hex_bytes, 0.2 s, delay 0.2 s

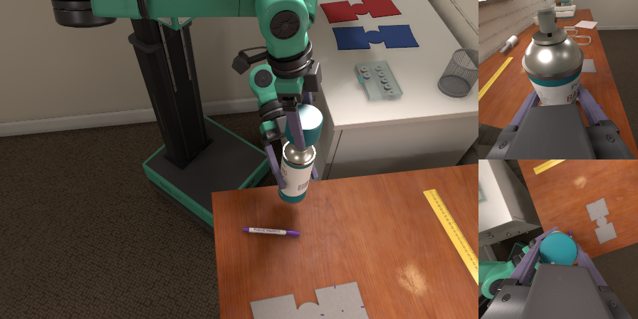R 103 519 440, 24 97 -8, -31 0 -95, 65. L 106 680 429, 30 46 -84, -94 0 -33, 65. Camera 1575, -3 82 58, 100 3 0

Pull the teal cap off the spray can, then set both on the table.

7AB8F38927EE7FC85250B7737CD8128528137E54EB
